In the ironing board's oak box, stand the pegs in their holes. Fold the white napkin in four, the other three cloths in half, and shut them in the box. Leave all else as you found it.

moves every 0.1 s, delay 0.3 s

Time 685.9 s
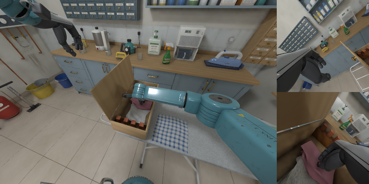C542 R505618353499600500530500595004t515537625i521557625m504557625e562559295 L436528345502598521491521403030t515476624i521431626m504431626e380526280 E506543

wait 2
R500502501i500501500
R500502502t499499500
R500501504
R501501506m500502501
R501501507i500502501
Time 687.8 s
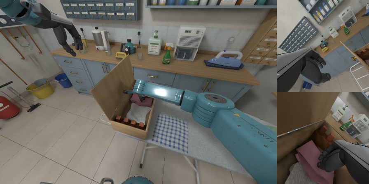C542 R506619362499600500530500595006t515536624i521557625m504557625e558559295 L436528345502598521491521403030t515476624i521431626m504431626e380526280 E506543

R501496502
R501493501t501500501e501493503
R501490500t500499500m500501500
R502483498
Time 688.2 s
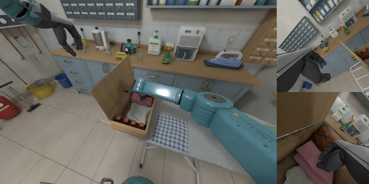C542 R506618363499600500530500595007t515536624i521558625m504558626e557558295 L436528345502598521491521403030t515476624i521431626m504431626e380526280 E506543

R503478496500499500500t500498500i500501500
R504475495
R504475494500498500500t500498500i500502500m500502500
R504474494i500501500
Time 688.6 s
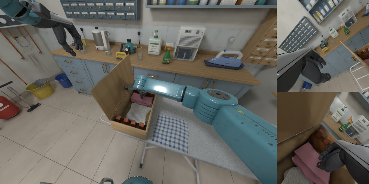C542 R507611362500600500529500596009t515535624i521559625m504559626e560554296 L436528345502598521491521403030t515476624i521431626m504431626e381526280 E506543

R504474494t500498500i500502500m500502500
R505476491499498500500i500501500e513486501
R506478487499497500500t500498500i500502500m500502500e516486500
R508480481500497499500
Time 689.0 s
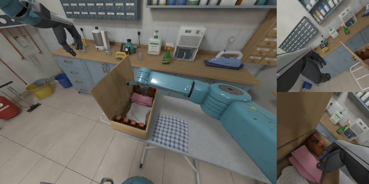C542 R508601360499600501528500596012t515533624i521561625m504561626e564551297 L436528345502598521491521403030t515476624i521431626m504431626e380526280 E506543

R509481476500497500500t500498500i500502500m500502500
R510483473500496500500i500501500
R510483473499496500500i500501500m500501500
R509483474499497500500t500499500
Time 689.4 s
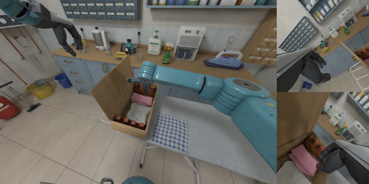C542 R512591352500600500523500597017t515531624i521563625m504563626e573545296 L436528345502598521491521403030t515476624i521431626m504431626e380526280 E506543

R509484476499497500500i500501500m500501500
R507488482
R504493489500498499500
R501497495
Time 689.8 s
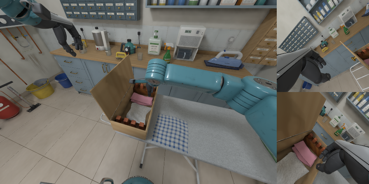C542 R516584341499600500518500598019t515530624i521564625m504564626e582543294 L436528345502598521491521403030t515476624i521431626m504431626e380526280 E506543

R500499498
hold
hold
B499499499
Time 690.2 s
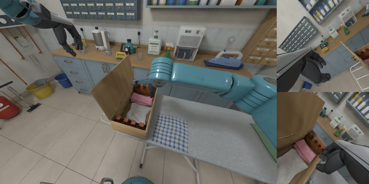C542 R517582338500600500516500599019t515530624i521564625m504564626e584542294 L436528345502598521491521403030t515476624i521431626m504431626e380526280 E506543

B492497496
B480494489
B466490481
B455486475
B447484471
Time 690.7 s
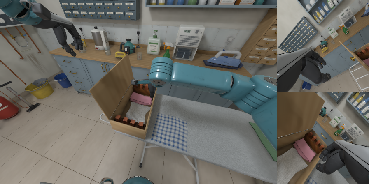C543 R517582338500600500516500599019t515530624i521564625m504564626e584542293 L436529345502598520491520403030t515476624i521431626m504431626e381526279 E506543

B444484469
B446485469
B451486472
B460488478
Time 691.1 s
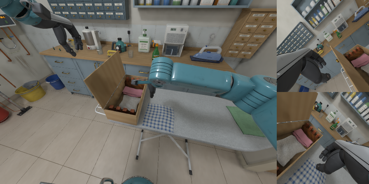C542 R517582338500600500516500599019t515530624i521564625m504564626e582542298 L436528345502598521491521403030t515476624i521431626m504431626e379526281 E506543

B472491484
B487496492
R499501503499500500500
hold
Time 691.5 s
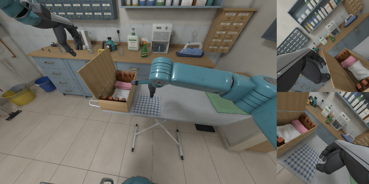C542 R517582338500600501516499599019t515530624i521564625m504564626e583542295 L436528345502598521491521403030t515476624i521431626m504431626e380526281 E506543

hold
hold
hold
hold
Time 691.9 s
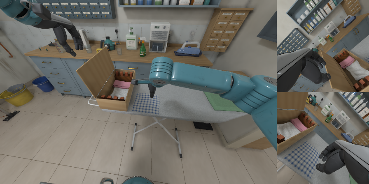C543 R517582338500600500516500599019t515530624i521564625m504564626e584542294 L436529345502598521491521403030t515476624i521431626m504431626e381526279 E506543

R500501501 Li500501500
R499505501499500500500 L502500499i500500499
R498512503497499500500t500501500m500499500 L504501499t500501500i500499500m500499500
R495523506495499501500t501505499i500497499m500498499 L507503499
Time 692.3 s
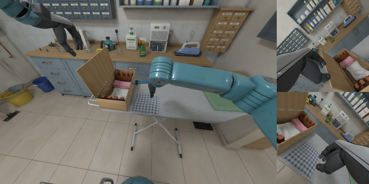C542 R517582338500600500516500599019t515530624i521564625m504564626e584542294 L436528345502598521491521403030t515476624i521431626m504431626e381526280 E506543

R493532508494499501500t500503500i500498500m500497500 L509505499499501500500i500498500
R492538509493498501500t500504499i500498499m500498499 L511505498t500501500
R492539510492498501500t501509498i500494499m500497499 L511505498t500502500i500499500m500499500
R493536509493499502500t500499500i500500501m500499500 L511505498
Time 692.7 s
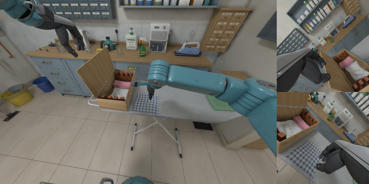C542 R515591340499600493515507599015t515533624i521562625m504563625e581546294 L439529345502598520490520403032t515476624i521430626m504430626e381526281 E506543

R494533508494499502500t500504499i500498500m500498500e489512500 L511506498499501500500i500499500m500498499
R496528506495499501500t499496502i500501501m500499501 L511506498
R497523504497500500500t500502500i500498499m500499500 L510507497t501502500i500498500m500498500
R497521504497500500500t501508498i500493498m500497499 L510507497
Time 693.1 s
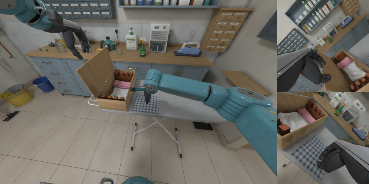C542 R512605343498599483513517598009t516536623i521560625m504561625e577552294 L443531344503598520490520403034t515478624i521429626m504429626e383527283 E506543

R497521504497500501500t500499500i500499500m500499500 L510507498
R498517503i500502501m500500501 L509507498499501500500t500501500m500499500
R499513502499500500500m500501501 L508507498t500501500i500499500
R499509501m500501500 L508508497500501499500
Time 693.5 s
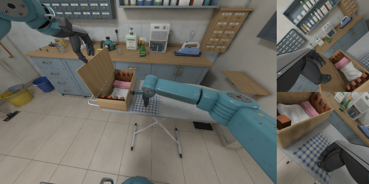C542 R511615345498597477512523597002t516540623i521556624m504558625e573557294 L448534343503598519489519403038t515480624i521427625m504427625e384527284 E506543

R499506501 L507509497t500501500i500499500m500499500
R500504501 L506509498
R500504500 L507509498t500501500i500499500
R500503499 L506510498500500499500
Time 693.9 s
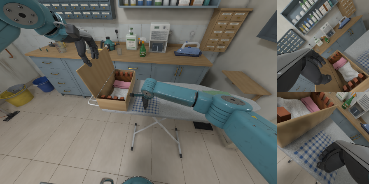C542 R510620346497597476512524596009t515535624i521559625m504559625e570560294 L451538342503598519488519403039t515480624i521426625m504426625e385528286 E506543

R500502499 L505510497t500501500m501499500
R500501497 L504511497500501499500
R500501495 L505511497t500501500i500499500m500499500
R501501494 L504512497500500499500
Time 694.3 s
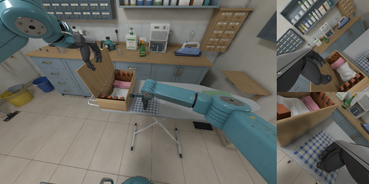C542 R510621346497597476512524596009t515535624i521559625m504560625e570560294 L454542341504598519488519403041t515481624i521425626m504425625e386530286 E506543

R500501493 L504512497500500499500t500501500m500499500
R500501493 L503512498501500499500
R500501493 L503512498501500499500t500501500i500499500
R500501493 L502512497
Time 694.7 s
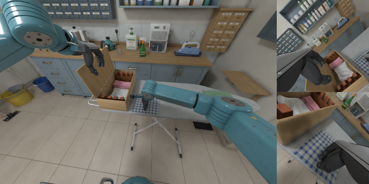C542 R510621344497597476512524596010t515535624i521559625m504560625e571561293 L456547340506598519488519403043t515482624i521424626m504424626e385532286 E506543

R500501493 L502512497500500499500t500501500m500499500
R500501493 L503512497
R501501494 L503512497501501499500t500501500i500499500
R500501494 L502513497501501498500
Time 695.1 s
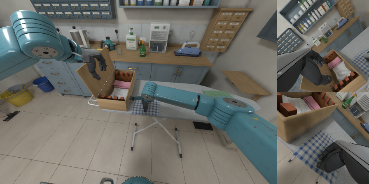C542 R510621341497597476512524596010t515535624i521559625m504560625e573561293 L457552338507598520488520403044t515483624i522423626m504423626e384535285 E506543

R500501493 L502513497t500501500m500499500e497502496
R500501493i500500501e503498500 L502513497500500499500
R500501493 L502512498t500501500
R500502493 L502513498500500499500
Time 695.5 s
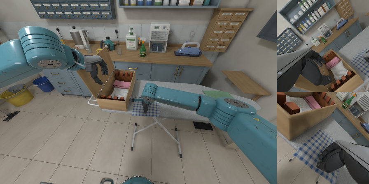C542 R510621338497597476512524596010t515535624i521559625m504560625e574562292 L458558337509597521487522403046t515483624i522423626m504423626e383537284 E506543

R500502493 L502513497501500499500t500501500i500499500
R501501494 L502513497501500499500
R500499495500500500500i500500499 L502513497t500501500m500499500
R500497497501500500500 L502513497500500499500
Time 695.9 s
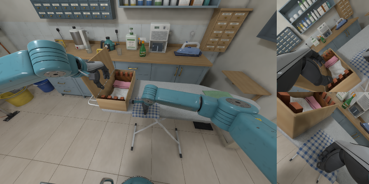C542 R510621336497597477512524596010t515535624i521559626m504560625e575561292 L459562336510597521488522403047t515484624i522423626m504422626e382539283 E506543

R500495499502500500500 L502512497500501498500i500499500
R500494500 L502512497
R500494501501500500500 L502512497501500499500
R500496501501500500500 L502509498
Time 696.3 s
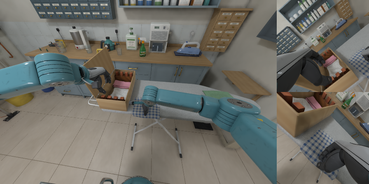C542 R510620334497597478512522597009t515535624i521559625m504560625e576561292 L460569335512597522488523404049t515485624i522422625m504421626e381542282 E506543

R500498500 L501505499
L501503500
hold
hold
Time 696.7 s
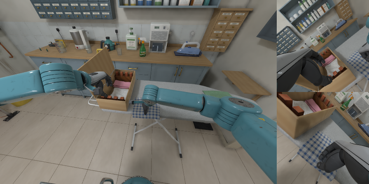C542 R510619334497598479512521597010t515535624i521559625m504560625e577561292 L461572334513597523488524404049t515485624i522421625m504421626e381544281 E506543

hold
hold
hold
R500500501
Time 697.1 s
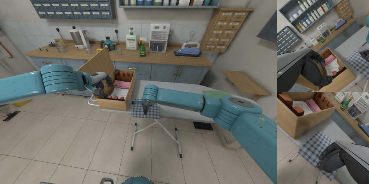C542 R510618334497598479512521597010t515535624i521559625m504560625e577560292 L461573334513597523488524404049t515485624i522421625m504421626e381544281 E506543

hold
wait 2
R501499498502500500500t500499500i500501500m500501500 L501502499501500499500t500501500
R503498496504500500500t500496500i500503500m500503500 L503505498i499499500m500499500
R506498492508500500500i500503500m500503500 L507511495503500499500
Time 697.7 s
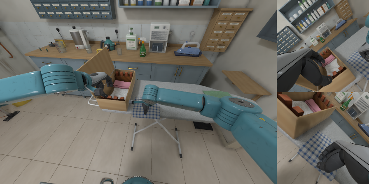C542 R510618335497598479512521597010t515535624i521559625m504560625e577560292 L461573334513597523488524404049t515485624i522421625m504421626e381544281 E506543

R508497490511500500500i500503500 L511515494504500498500t500501500i500499500
R509496488512500501500t500496500i500504500m500504500 L512518493505500498500
R509495487512499501500m500503500 L512519493505500498500t500502500i500499500m500499500
R509495487512499501500t500494500i500505500m500506500e517501493 L512519492505500498500
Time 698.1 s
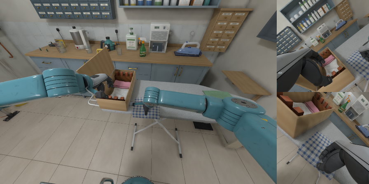C542 R512618332497599488512513598015t515531624i521562625m504562625e581561291 L463576333515596526488527405050t515486624i521420625m504420626e382547282 E506543

R509496487513499501500t500497500i500503500m500503500e515501493 L512519493505500498500i500499500m500499500
R509497488513500501500t500494500i500506500m500506500e514504493 L513520493506500498500
R510498488513500501500t500497500i500503500m500502500e513506492 L513520493506500498500i500499500m500499500
R509500489513499501500t500494500i500505500m500505500 L513520493507501498500
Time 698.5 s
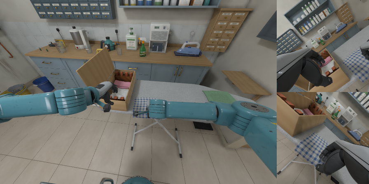C542 R516616328495600506511495599025t515527624i521567625m504567625e588562288 L468584330517593533489535407053t515487624i521420625m504420626e384554283 E506543

R509502490514499501500t500497500i500502500m500502500 L513521492508501498500t501501500i500499500m500499500
R509504491514499500500t500495500i500505500m500505500 L514523491509501497500e511523498
R508505492514499500500t500498500i500503500m500503500 L514523492510500497500i500499500m500499500e512523498
R508506493515499501500t500496500i500504500m500504500 L514523493510501498500t500501500
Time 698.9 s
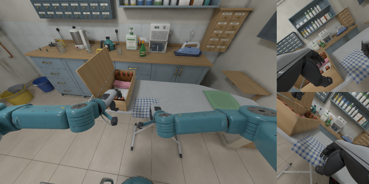C542 R519615324493596526510475596035t515522624i521572625m504572625e594565284 L474592327521589541490544411054t515487624i521419625m504419626e388564283 E506543

R508507493515499501500 L515523492510501498500t500501500i500499500m500499500
R508507493515499500500t501496500i500504500m500504500 L515523492511501497500i500499500
R508507494515499500500i500502500m500502500e503510492 L514523493511501497500t500501500i500499500m500499500
R507508495515499501500t500496500i500503500m500503500e502509493 L512523495510501498500t500501500
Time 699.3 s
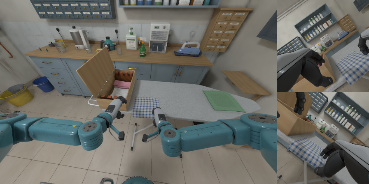C542 R523617321492589545509455589043t515518624i521576625m504576625e597570279 L480601325524581553490556418056t515488624i521418625m504418626e394574281 E506543

R506509496514499500500t500498500 L511523496510500498500t500501500i500499500m500499500
R505510497514499500500t500497500i500503500m500503500 L510522498511500498500t500501500
R504510498514499500500e499516489 L509523500511500499500t500501500e514515496
R504511499513499499500t500497500i500503500m500503500e500518485 L507523502510500499500e514513498
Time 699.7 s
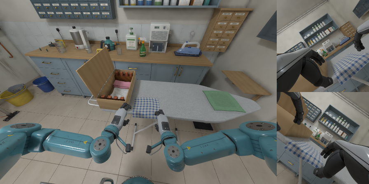C542 R526619320490578562509439579049t515515624i521579625m504579625e598573277 L485610322527573563492567426057t515489624i521417625m504417626e398581279 E506543

R504511500513499499500e499519484 L507522502510500499500t500501500i500499500m500499500
R503511500513499499500t500498500i500502500m500502500e497516487 L506522502510500499500
R502511500512499500500t500498500i500502500e495515489 L506520503509500499500
R502509500509499500500e496511492 L504515502507501499500
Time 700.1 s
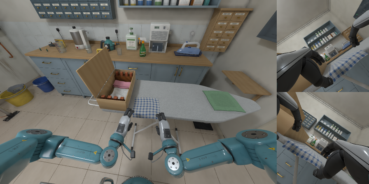C542 R528623319490563577507423563056t515512624i521582625m504582625e597582270 L490620323529560575493579439059t515490624i521417625m504417626e406590276 E506543

R502505500506499500500 L503510501505501499500
R501502500
R500501500
hold
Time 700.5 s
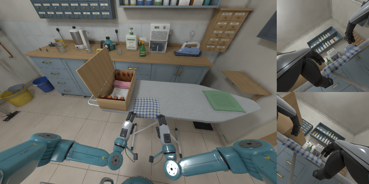C542 R529626319489551585506415552059t515510624i521584625m504584625e595586267 L492626324530550581494586449060t515490624i521416625m504416625e410593275 E506543

hold
hold
hold
L500500501
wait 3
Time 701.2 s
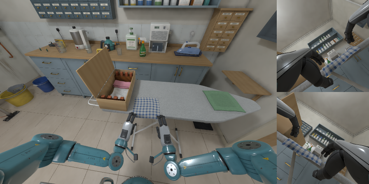C542 R529627320488549586506413550059t515509624i521584625m504584625e595587267 L492628324530549582494587450060t515490624i521416625m504416625e411594275 E506543

R500500502 L500500502
R500500505 L500500505t500501500m500499500
R501500509 L501500510
R501500512 L501501514i500499500
R501500513 L501501516t500501500
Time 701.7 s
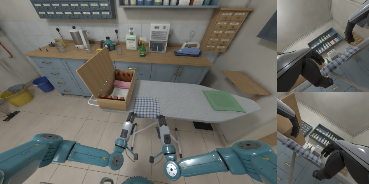C542 R529627320488549586506413550059t515509624i521584625m504584625e595587267 L492628325530549582494587450060t515490624i521416625m504416625e411594275 E506543

R501500514 L502501517t500502500i500498500m500499500
R501499514 L502500517
R501499514 L501499516t500502500i500498500m500498500
R501500514e497496506 L501498514
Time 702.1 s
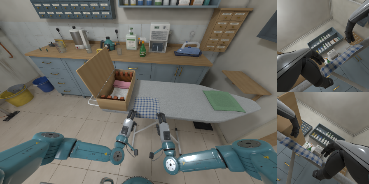C542 R529627324488549586506413550059t515509624i521584625m504584625e595586268 L493628330530549582494587450061t515491624i521415625m504415625e412593277 E506543

R501500513i500499500e497496506 L501498513t501500500i499500500
R501500509 L501498510t500499500i500501500
R501499504t500502500 L501498506t500498500i500502500m500502500
Rt500501500i500499500m500499500 L500498501t500495500i500503500
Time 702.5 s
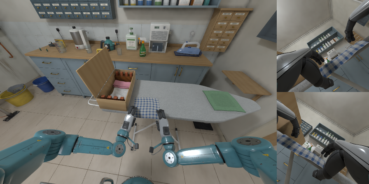C542 R530627330488549586506413550059t515509624i521584625m504584625e594585270 L493628337530549582494587450065t515493624i521413625m504413625e413592279 E506543

R500499498t500503500i500497500m500498500 L500498498t500498500i500502500
R499499497t500506500i500496500 L499499495t500497500i500502500m500501500
R499498496t500502500i500498500m500498500 L499499494t500492500i500506500m500504500
R500498496t500504500i500498500 L499499493t499500500i500501500m500501500
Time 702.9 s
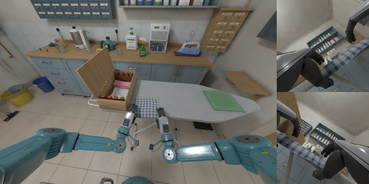C542 R530627333488549586506413550058t515510624i521583625m504583625e594584271 L493627339530549582494587451060t515490624i521416625m504415625e414591280 E506543

R500498496t501510499i500493499m500495499 L500499493t500495500i500504500m500503500e499499501
R500498496t500502500i500497500m500496500 L500499493t500499500i500502500m500502500
R500498497t500505500i500496500 L500498494i500502500m500501500
R499498498t499499501i500500501 L499498494t500492499i500506499m500504499
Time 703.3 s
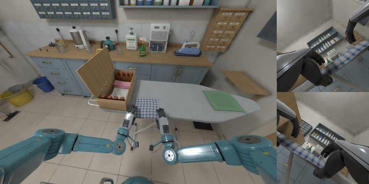C542 R530626331488549586506413550051t515515624i521580625m504581625e594584270 L493626337530549582494587450054t515486625i521419625m504417625e413591279 E506543

R499498498t500502500i500499500m500499500 L499497495t500496500i500505500m500505500
R500498498t500510498i500494499m500496499 L499497495t500497500m500505500
R500498498t500504500i500495500m500495500 L499498496t500497500i500504500m500505500
Rm500495500 L500498496m500505500
